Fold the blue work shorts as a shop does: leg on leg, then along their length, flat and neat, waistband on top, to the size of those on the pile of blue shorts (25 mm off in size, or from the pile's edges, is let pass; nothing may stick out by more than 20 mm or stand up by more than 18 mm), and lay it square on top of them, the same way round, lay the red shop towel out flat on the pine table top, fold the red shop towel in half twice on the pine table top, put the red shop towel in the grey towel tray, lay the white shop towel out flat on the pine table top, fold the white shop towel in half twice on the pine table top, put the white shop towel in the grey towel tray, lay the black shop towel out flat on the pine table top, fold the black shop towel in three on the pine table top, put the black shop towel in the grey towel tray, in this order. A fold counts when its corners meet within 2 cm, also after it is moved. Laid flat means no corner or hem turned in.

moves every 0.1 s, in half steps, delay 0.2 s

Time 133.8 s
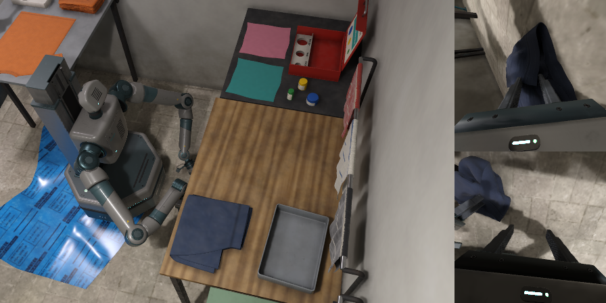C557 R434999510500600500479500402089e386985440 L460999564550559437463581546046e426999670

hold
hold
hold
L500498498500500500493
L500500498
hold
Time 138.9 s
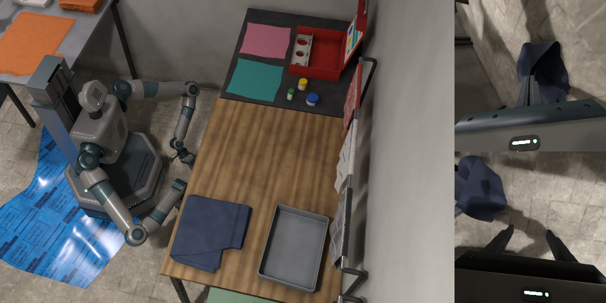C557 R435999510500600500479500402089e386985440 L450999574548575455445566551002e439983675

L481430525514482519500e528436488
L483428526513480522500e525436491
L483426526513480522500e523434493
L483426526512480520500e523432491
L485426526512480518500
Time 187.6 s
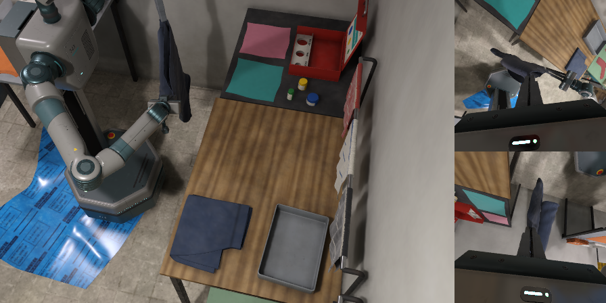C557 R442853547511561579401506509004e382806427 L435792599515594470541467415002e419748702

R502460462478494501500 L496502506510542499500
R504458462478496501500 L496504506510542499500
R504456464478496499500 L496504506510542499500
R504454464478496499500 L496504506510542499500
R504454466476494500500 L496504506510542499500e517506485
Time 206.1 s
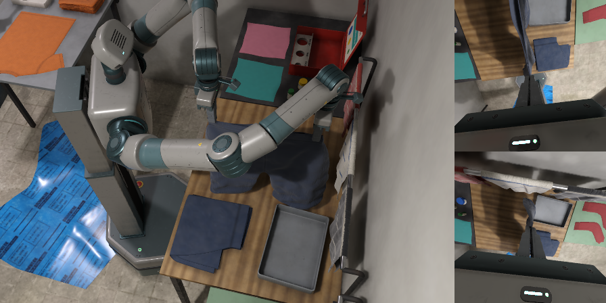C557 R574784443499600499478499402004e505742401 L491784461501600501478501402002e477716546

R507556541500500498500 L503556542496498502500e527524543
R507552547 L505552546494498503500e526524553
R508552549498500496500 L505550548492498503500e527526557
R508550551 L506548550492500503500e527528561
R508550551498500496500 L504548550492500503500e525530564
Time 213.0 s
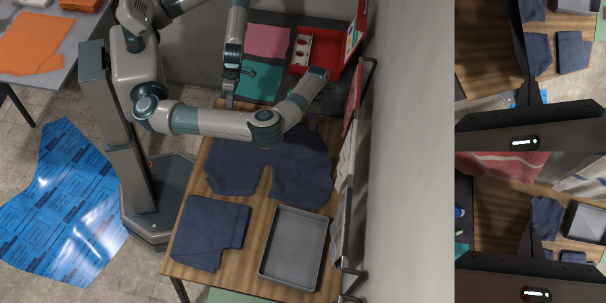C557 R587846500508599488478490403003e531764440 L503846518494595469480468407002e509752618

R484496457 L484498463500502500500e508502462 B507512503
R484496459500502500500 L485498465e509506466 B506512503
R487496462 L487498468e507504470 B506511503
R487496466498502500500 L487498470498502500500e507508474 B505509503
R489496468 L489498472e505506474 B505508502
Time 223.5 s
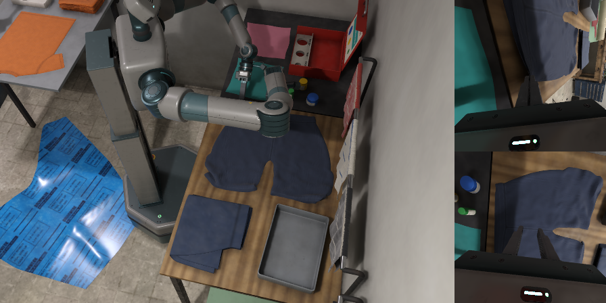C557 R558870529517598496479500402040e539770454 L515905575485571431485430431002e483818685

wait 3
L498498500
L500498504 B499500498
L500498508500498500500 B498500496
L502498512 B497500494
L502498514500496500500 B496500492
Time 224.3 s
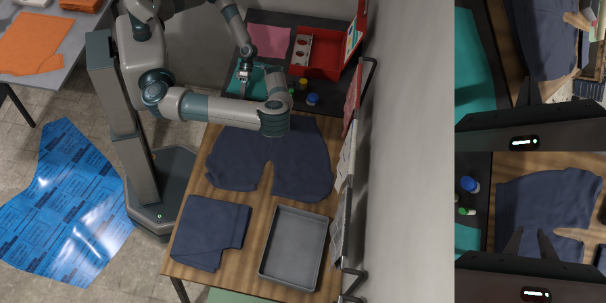C557 R558870529517598496479499402040e538770454 L515905575485571431485429431002e483818685

L505498518500496500500 B495500490
L505498524500494500500 B494500488
L507498528500494500500 B493500486
L508500532498492500500 B492500484
L510500533500492500500 B491501483
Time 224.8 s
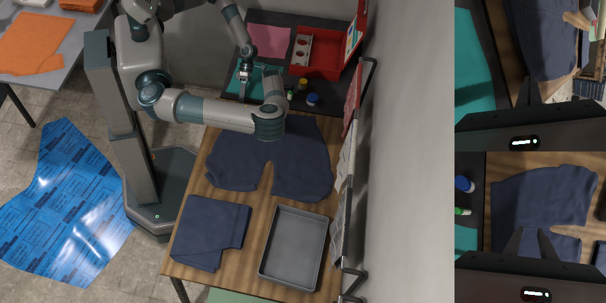C557 R555870522517598495475499403040e532770448 L515905575485571431485430431002e483818685

L511500539500490500500e478496522 B490501481
L512498543500490500500e478494522 B490501480
L513498545500490500500 B489500479
R498498498 L514498547500488500500 B489500478
L514498547500488500500 B488500476
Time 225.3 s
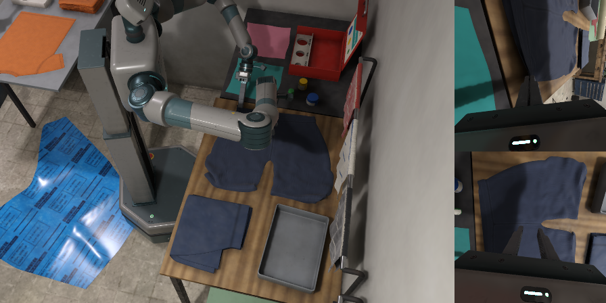C557 R548870513517598494469500405040e520770439 L514905575485571431485429431002e483817684

L513498549500488500500 B488501476
L515498550500488500500 B487501475
L514498554500488500500 B487500475
L515498554500488500500 B487500474
L516498552500488500500e469496527 B487500475
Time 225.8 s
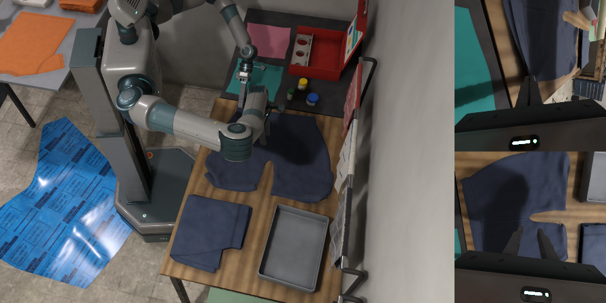C557 R539870500516598493461500408040e503770429 L514905574485571431485429431002e482817682

L517498552500488500500e470494528 B487501475
L516498552500486500500e472494526 B488501475
L515498552500486500500e470496527 B488501475
L515498550500488500500e472496525 B488500476
L513498548500488500500e471498526 B488500477
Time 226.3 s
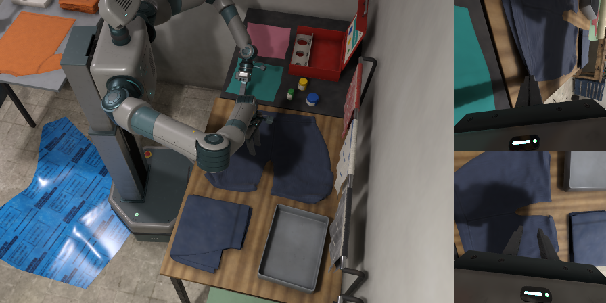C557 R527870488515598491453500412040e486770420 L514905574485571431485429431002e481815681

L514498546499490498500e474498524 B489500478
L512498545500490500500e476498521 B489501479
L512498543500490500500e479498519 B490501481
L511498539500490500500e480498519 B491501482
L510500535500492500500e483498516 B492500484
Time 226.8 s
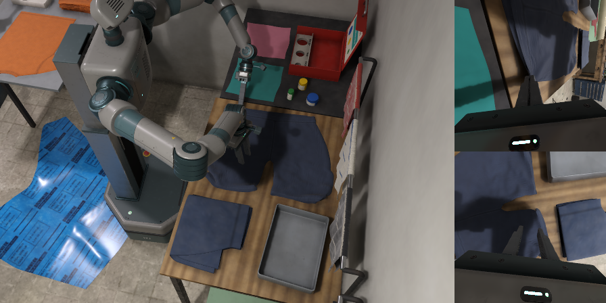C557 R516870477514598490445500416040e470770413 L514905575485571431485429431002e480814680

L509498531500492500500e483498516 B493500485
L508498527500494500500e486498513 B493500487
L506498524500494500500e486500513 B494500489
L505498520e491500509 B495500491
L503498516500496500500e494502505 B497500493
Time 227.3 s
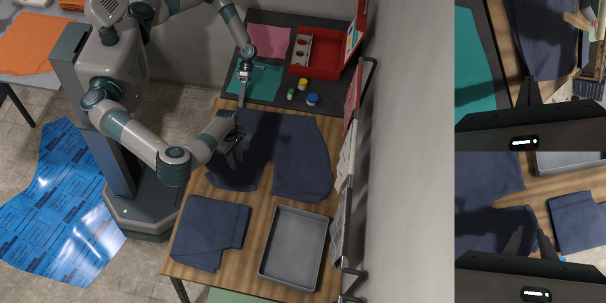C557 R509870471514598489441500419040e460770410 L514905575485571431485429431002e479813679

L503498510e495500504 B498500495
L501498506e498502501 B499500497
hold
hold
L498498501
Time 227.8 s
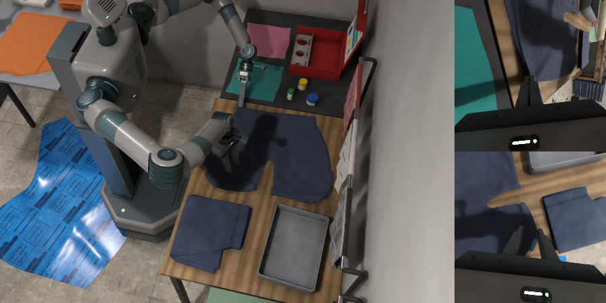C557 R506870469514598489440499420040e456770409 L515905575485571431485429431002e479813679

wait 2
R484508503501502502497 L497496499
R469520509504504503490
R450538516504506504500
R436548520507508505492
R428556522508510507500
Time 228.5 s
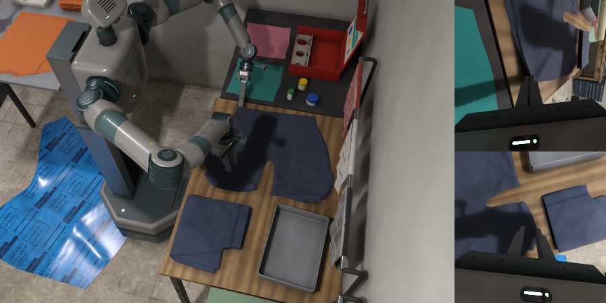C557 R503872470513599490439500421030e456772408 L515905576485571431485429431002e479813679

R425558524509512509490e501540493
R426560526509514509500
R427562525510514511489
R432568525511516513500
R440572523512516512500
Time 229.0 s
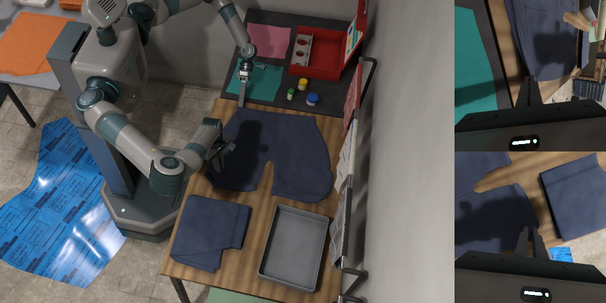C557 R489884474507600494432500426000e457781407 L515905575485571431485429431002e479813679

R450578520
R460580518e512558510
R473570513e514550515
R483554511
R492530506500500500500
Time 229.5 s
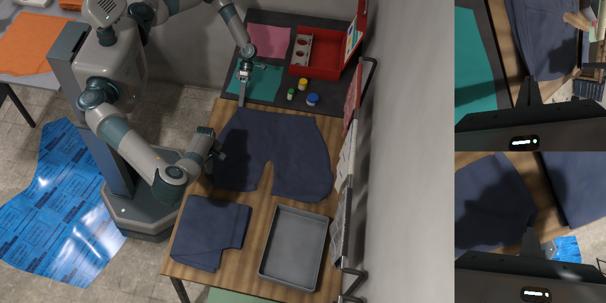C557 R479900479500600500427500432000e458793407 L515905575485571431485430431002e479813679

R495514503
hold
hold
hold
R500504500
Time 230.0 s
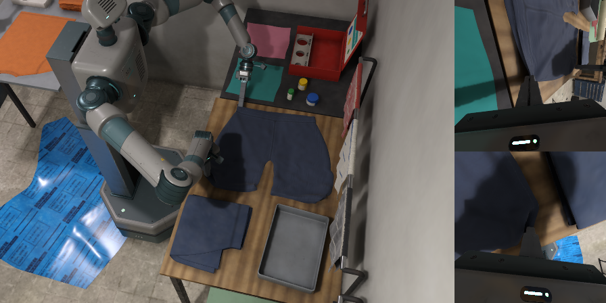C557 R477905480500600500427500432000e459796408 L515905576485571431485429431002e479813679

R500510500
R501518502
R499522503
R499522503
R498516501
R498508501
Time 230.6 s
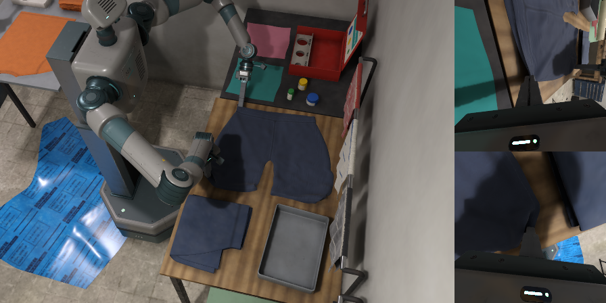C557 R478909480500600500427500432000e459799409 L515905576485571431485429431002e479813679

hold
R497500499
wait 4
R499502498
hold
hold
hold
R493500495500496500500
R488500490500490500500
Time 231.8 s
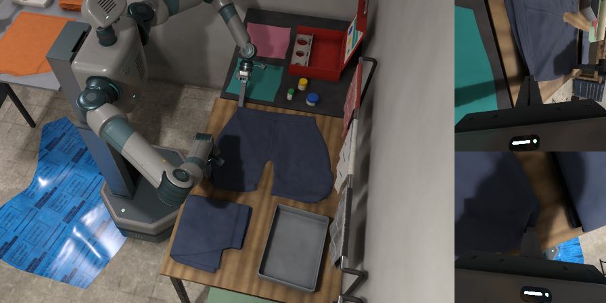C557 R478910480500600500427500432000e459800409 L515905576485571431485429431002e479813679

R483500484500482500500
R480500481500476500500
R476500478500472500500e480502481
R476500478500472500500e472512476
R476502478500472500500e472512476
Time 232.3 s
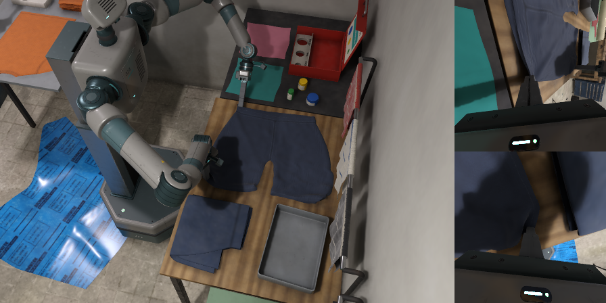C557 R475910478500600500436500424000e457799407 L515905576485571431485429431002e479813679

R478502478500472500500
R480500478500470500500
R480500478500470500500e477502480
R482500478500472500500e468516476
R482500478500472500500
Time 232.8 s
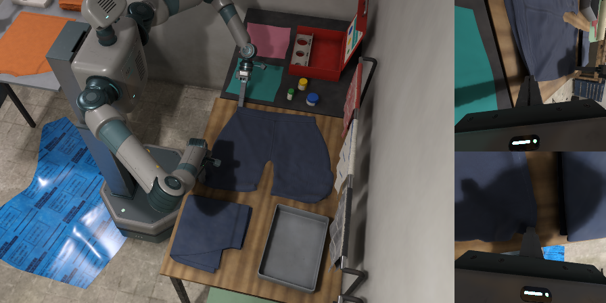C557 R471910474500600500453500412000e452800402 L515905576485571431485429431002e479813679

R484500477500472500500
R484500477500470500500
R486500476500470500500
R487500478500472500500e480498486
R488500481500478500500e476506483
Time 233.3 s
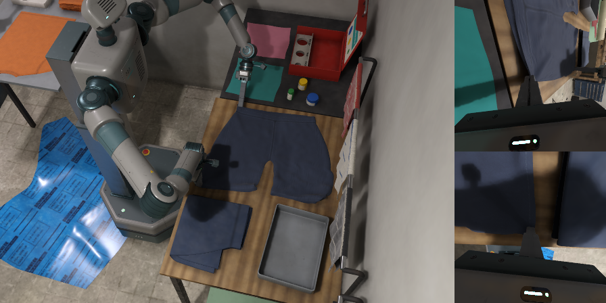C557 R468910469500600500472500404000e446801398 L515905576485571431485429431002e479813679

R490502485500484500500e478514486
R493500490500490500500e485512492
hold
hold
hold
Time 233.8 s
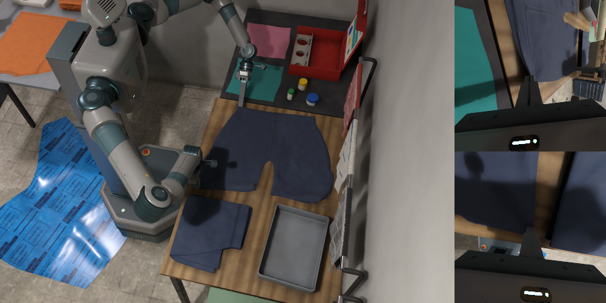C557 R467910466500600500484501401000e442802395 L515905575485571431485429431002e479813679

R499484498
R499468498500498500500
R502454499499492498500
R506452499499486494500
R521458497500478491500
R535464494501474488500
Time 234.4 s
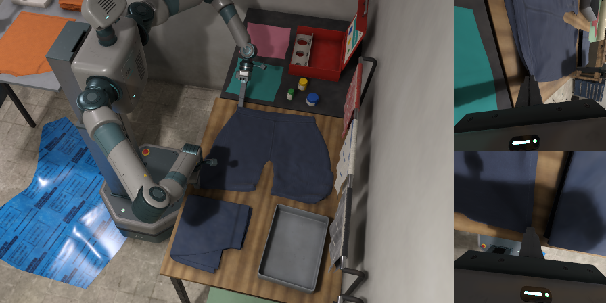C557 R467905466501600500486500401000e441799394 L515905575485571431485429431002e479813679

R553468490502470486500
R564468486502470486500
R575468485501468484500e502464499
R579470483501468484500
R583474483501468484500
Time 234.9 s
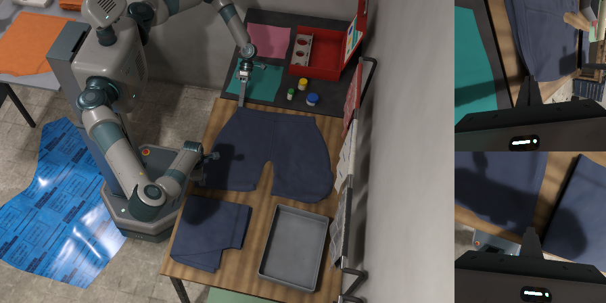C557 R476898464509600502505502400000e439793393 L515905575485571431485429431002e479813679

R581480483502468486500
R576486483502470486500
R573490484504470485500
R568496484504470485500
R565498483506470486500
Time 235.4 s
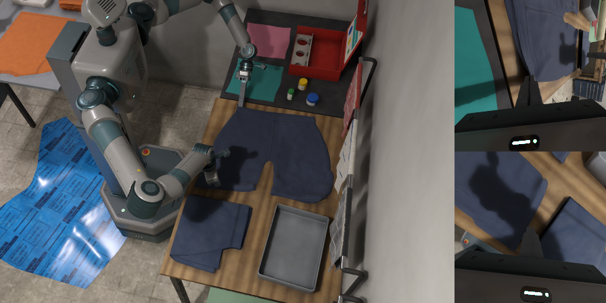C557 R493894461518598506528501404000e439789393 L515905575485571431485429431002e479813679

R565502483508470485500e496498497
R565504483508470485500
R563508482508470485500
R561512483508470485500
R561514483508470485500
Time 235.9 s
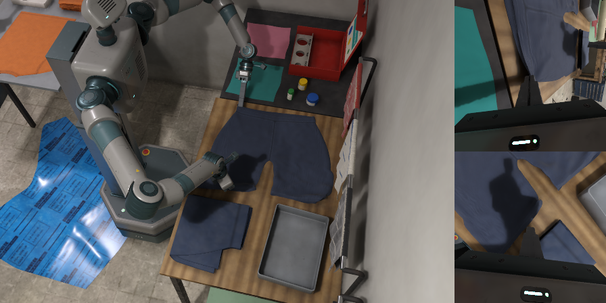C557 R507894458526595516548502412000e439789392 L515905575485571431485429431002e479813679

R560516482508470485500
R550516484506476486500
R540512487504482489500
R523506493503490492500
hold
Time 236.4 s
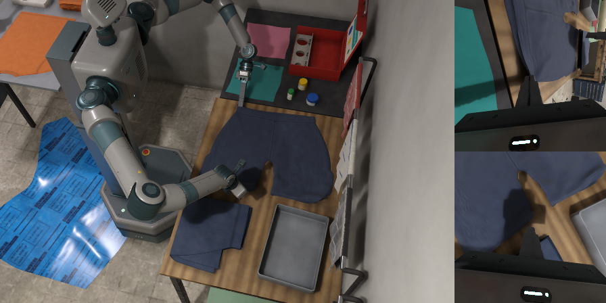C557 R520898454530591527565501424000e439793393 L515905575485571431485430431002e479813679

hold
hold
R497498499500500500500
hold
hold
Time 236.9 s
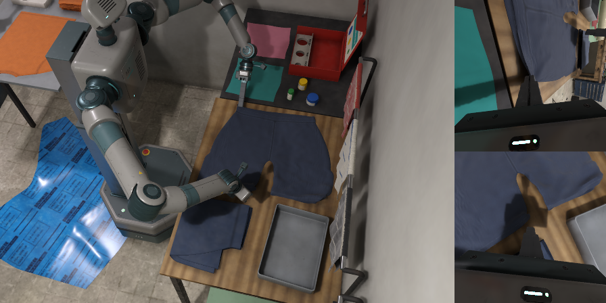C557 R522898453532590529568500426000e439794393 L515905575485571431485429431002e479813679

hold
R500498504499506503500e516494510
R504498507496514506500e526490516
R508498512495524512500e539486525
R510498515494530514500e549488532
R510500515493534517500
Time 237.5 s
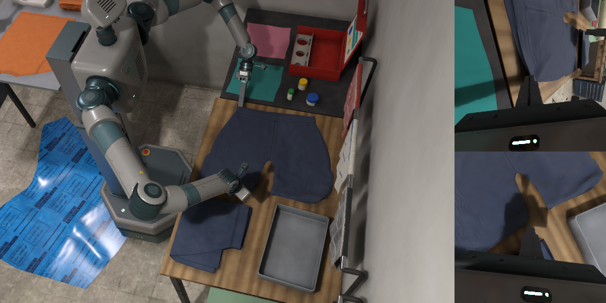C557 R522898454531591527564501423000e442792395 L515905575485571431485430431002e479813679

R512498514491538518500
R512498514490538516500
R510498515490538516500
R509498513492538515500
R509498513493538517500
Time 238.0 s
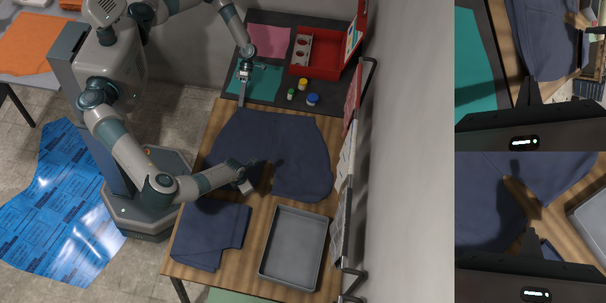C557 R525898457525596514543502410000e452790402 L515905575485571431485429431002e479813679

R506498513493538517500
R504498513493538517500e548494548
R503502516494536519500e546496549
R503508521496536520500e548504552
R504518522499536521500
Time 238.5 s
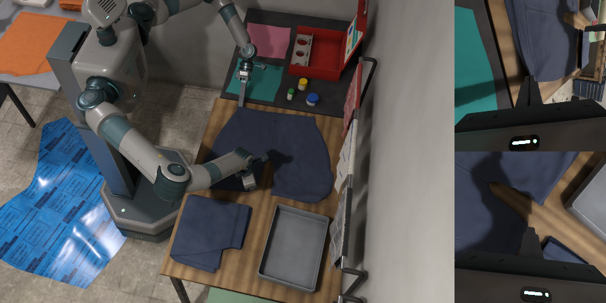C557 R527898460515599504517501401000e461788411 L515905575485571431485430431002e479813679

R504524522498536519500
R502526517499532516500
R500520513499524512500
R499512507501514506500
hold
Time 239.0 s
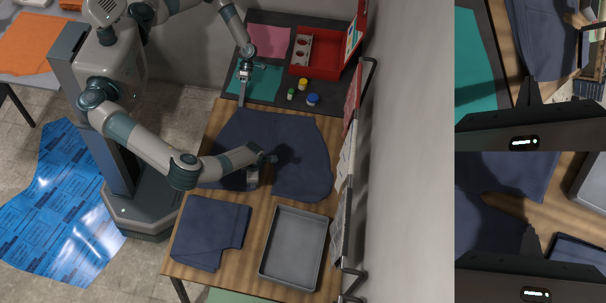C557 R528903464502600500492500400000e469792419 L515905576485571431485429431002e479813679

hold
hold
R497502495
R496508491
R496514487
R495520485
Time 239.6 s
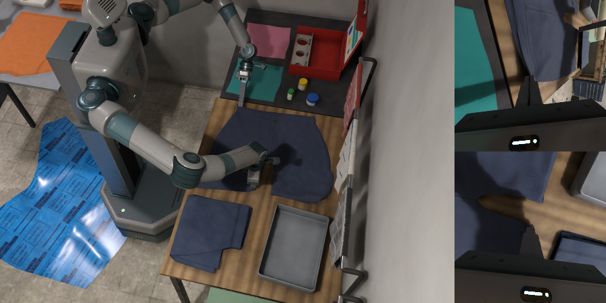C557 R528904464500600500488500401000e469793420 L515905576485571431485429431002e479813679

R496522482
R494522483
R495520485
R494514487
R496508491
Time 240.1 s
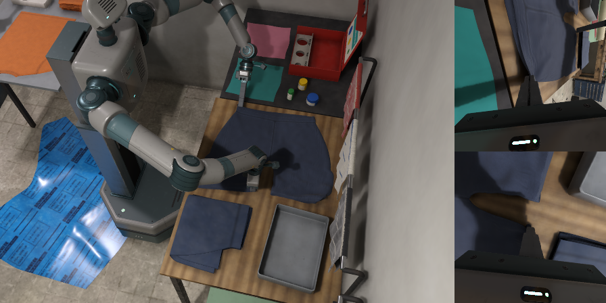C557 R528908461500600500488500401000e468796419 L515905576485571431485429431002e479813679

hold
hold
hold
R497500495
R497500490
R497500484
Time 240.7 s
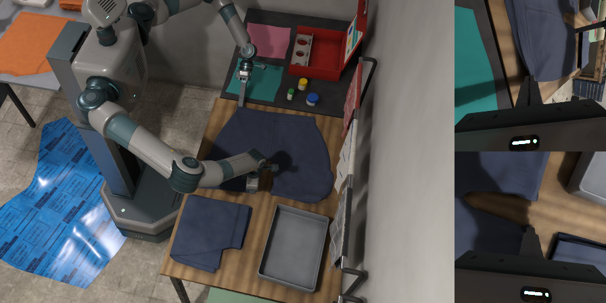C557 R527910460500600500488500401000e468797418 L515905576485571431485429431002e479813679

R497500481
R498500479
R498500479
R497500481e500498500
R497500486
